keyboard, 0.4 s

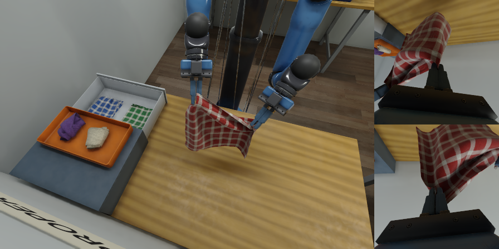R 10 458 383, -3 66 -75, 100 0 -4, 6. L 212 535 336, -57 66 -48, 65 1 -76, 4. Base. Camera 885, -3 84 54, 100 4 0

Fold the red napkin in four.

R> x2 L> a5 r1 z33
